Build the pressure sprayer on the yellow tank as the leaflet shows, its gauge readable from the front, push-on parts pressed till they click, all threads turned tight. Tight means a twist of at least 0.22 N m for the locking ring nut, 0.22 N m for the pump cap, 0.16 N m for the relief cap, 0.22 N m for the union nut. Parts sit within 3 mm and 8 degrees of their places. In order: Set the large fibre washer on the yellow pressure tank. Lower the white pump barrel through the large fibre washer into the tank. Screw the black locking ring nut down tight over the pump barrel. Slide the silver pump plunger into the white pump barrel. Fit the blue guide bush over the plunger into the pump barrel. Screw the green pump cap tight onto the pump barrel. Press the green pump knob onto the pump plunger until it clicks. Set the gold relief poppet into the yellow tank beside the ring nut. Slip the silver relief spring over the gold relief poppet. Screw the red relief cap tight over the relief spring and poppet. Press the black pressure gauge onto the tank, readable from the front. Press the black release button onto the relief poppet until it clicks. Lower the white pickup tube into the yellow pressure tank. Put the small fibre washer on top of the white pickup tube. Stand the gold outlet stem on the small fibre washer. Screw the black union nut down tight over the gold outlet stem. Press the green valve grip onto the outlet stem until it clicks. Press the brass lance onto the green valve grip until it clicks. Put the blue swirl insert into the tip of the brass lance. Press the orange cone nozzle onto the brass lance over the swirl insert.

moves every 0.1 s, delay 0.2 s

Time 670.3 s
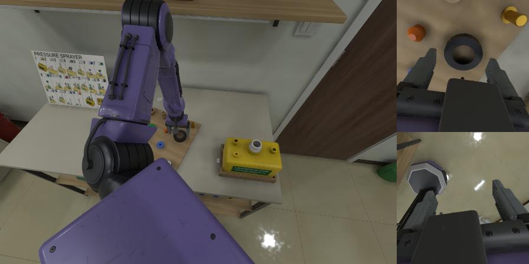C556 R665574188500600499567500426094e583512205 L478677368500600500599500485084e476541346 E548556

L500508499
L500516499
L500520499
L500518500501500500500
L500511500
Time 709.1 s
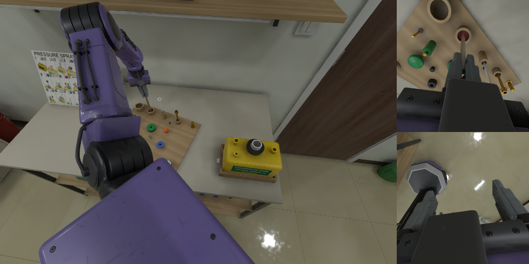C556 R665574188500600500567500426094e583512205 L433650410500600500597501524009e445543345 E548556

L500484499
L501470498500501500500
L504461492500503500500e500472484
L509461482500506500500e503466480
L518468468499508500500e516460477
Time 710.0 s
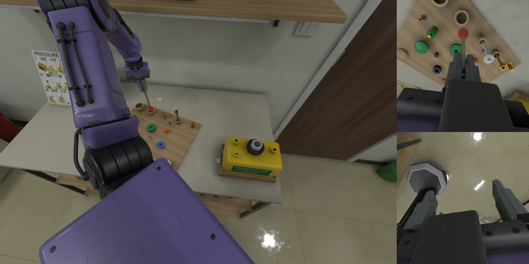C556 R665574188500600499567500426094e583512205 L438634401500600500599500515009e450527336 E548556

L548488458499513500500
L551486463499514500500
L554485468499516500500
L556483472500517499500
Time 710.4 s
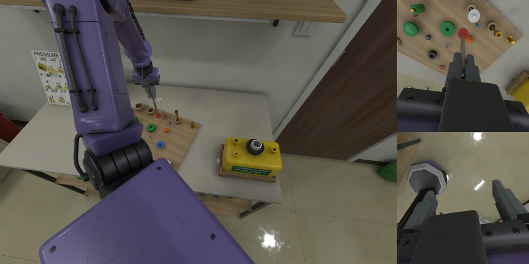C556 R665574188500600499567500426094e583512205 L453629385499600500600501500009e462515326 E548556

L558483475500518499500
L559481477500518499500
L559481479499519500500
L559480481499519500500
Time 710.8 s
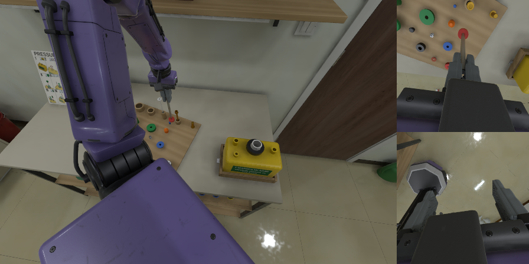C556 R665574188500600499567500426094e583512205 L472623374499600500598501480009e469508315 E548556

L559480481499520500500
L560479482500520499500
L559479481500520499500
L559479480500519499500
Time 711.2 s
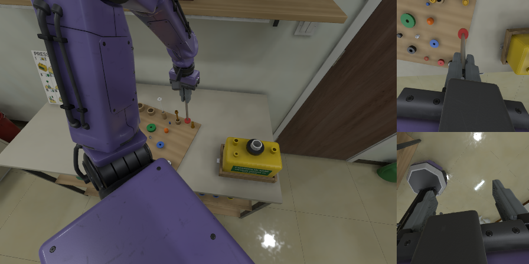C556 R665574188500600499567500426094e583512205 L493616367499600500591501458009e475506307 E548556

L559479479499518500500
L558479478499518500500
L558479476499517500500
L557479473500516499500
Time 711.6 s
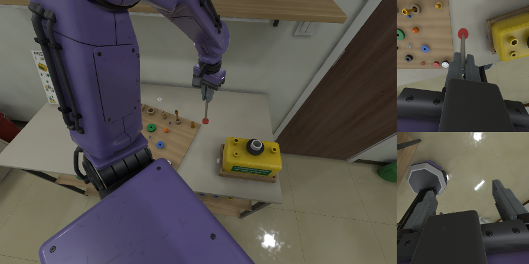C556 R665574188500600499567500426094e583512205 L513609360499600501579501438009e480504301 E548556

L555480470500515499500
L554481467500514499500e510502493
L552483465499513500500
L551487463499512500500
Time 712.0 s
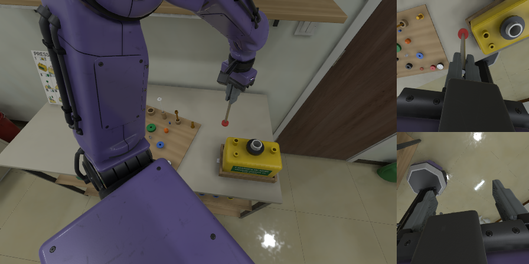C556 R665574188500600499567500426094e583512205 L533601351499600501565501424009e484505296 E548556

L548492463499511499500
L541501466500510499500
L532509472500508499500
L520515481500506500500
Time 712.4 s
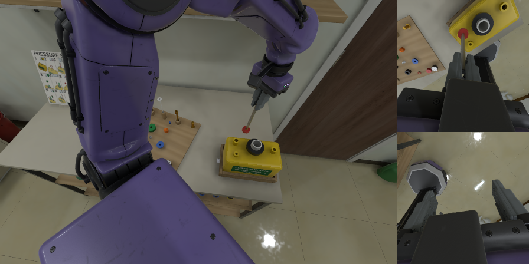C556 R665574188500600499567500426094e583512205 L551596338499600500553501415009e490506294 E548556

L511517490499504499500
L504513496
hold
hold
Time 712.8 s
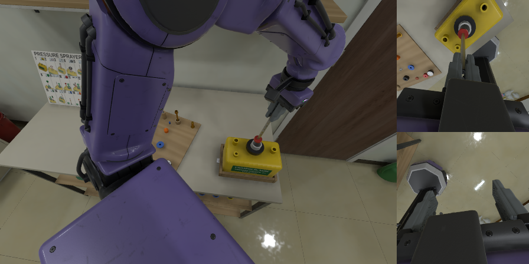C556 R665574188500600500567500426094e583512205 L560600330499600501545501411009e495508293 E548556

hold
hold
L500500500
L500502501
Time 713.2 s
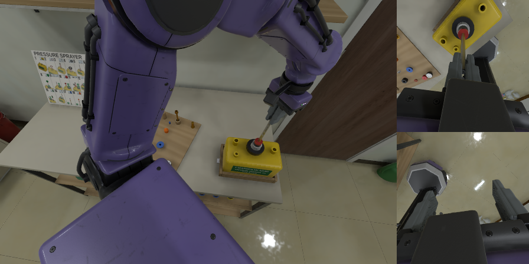C556 R665574188500600499567500426094e583512205 L560602330500600500545500411009e496508293 E548556

L500504501
L500505501
L500505500
L501505500
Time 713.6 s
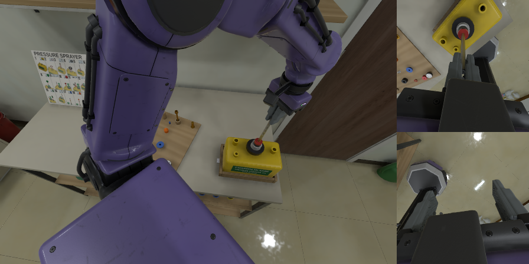C556 R665574188500600500567500426094e583512205 L561602330500600500545500411009e496508293 E548556

L501505500
L501505501
L500505501
L499506500
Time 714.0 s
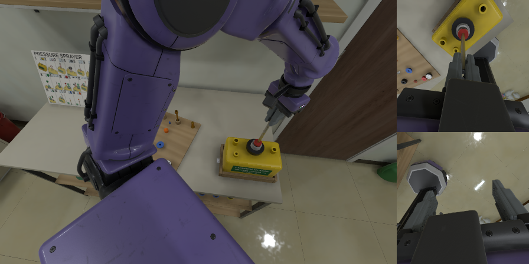C556 R665574188500600500567500426094e583512205 L561604330500600500545500411009e497509294 E548556

L499506500
hold
hold
hold
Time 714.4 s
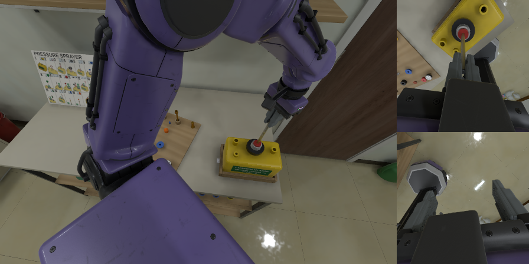C556 R665574188500600500567500426094e583512205 L561607330500600500545500411009e497509294 E548556

L500510499
L500520499
L500532500500501501500
L500537500
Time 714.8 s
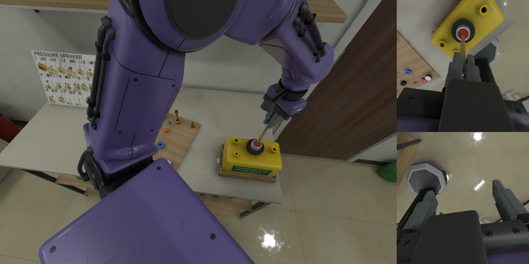C556 R665574188500600500567500426094e583512205 L561609330500600500545500411009e498510295 E548556

L500541500
L500541500
L499541500
L499539500
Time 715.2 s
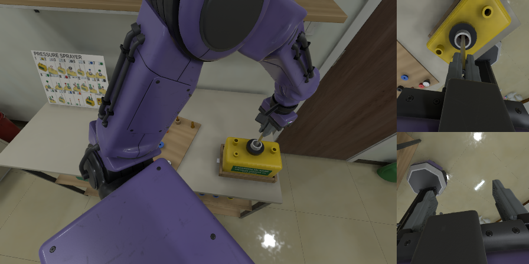C556 R665574188500600500567500426094e583512205 L561622330499600500544501410009e504514297 E548556

L499534500
L500526500
L500515500
hold
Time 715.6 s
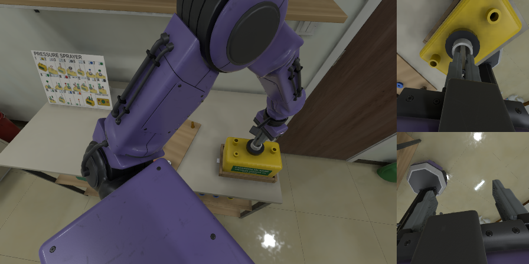C556 R665574188500600500567500426094e583512205 L561636330499600500544501410009e510520301 E548556

hold
hold
L500500500500500500540
L500500500500500500540
L500500500500500500540
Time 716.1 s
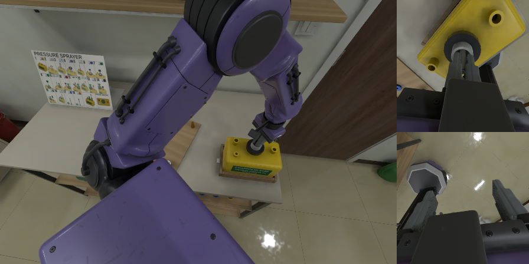C556 R665574188500600500567500426094e583512205 L561638330499600500544501410009e512521302 E548556

L500500500500500500540
L500500500500500500540
L500500500500500500540
L500500500500500500522
hold
L499496500
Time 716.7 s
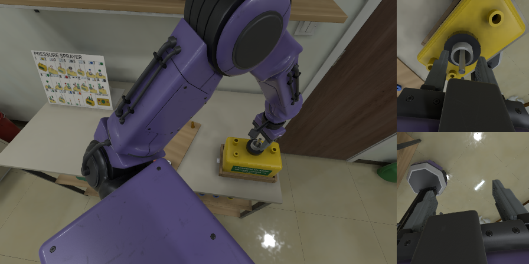C556 R665574188500600500567500426094e583512205 L561638330499600500544501410049e512521302 E548556

L499489500
L500481500
L500474500
L495471501500499500500
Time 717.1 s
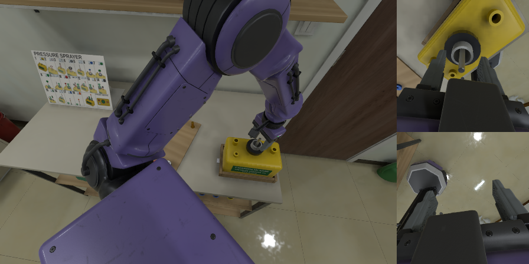C556 R665574188500600500567500426094e583512205 L561637330499600500544501410054e511521301 E548556

L487471503500496500500
L474477507500493500500e479482492
L458486511499490500500e476483494
L447498514499487500500e475485499
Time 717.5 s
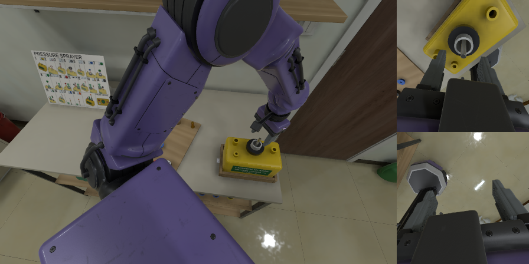C556 R665574188500600500567500426094e583512205 L559627330499600500545501411054e506516299 E548556

L441508515500485500500
L441516514500484501500
L441521514500483501500
L443525513500482501500
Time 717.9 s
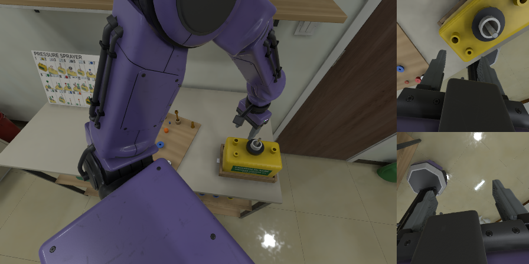C556 R665574188499600500567500426094e583512205 L543625335500600500558500418054e497510298 E548556

L444528512500480500500
L446529511500479500500
L447529510500478500500
L448529510501479501500
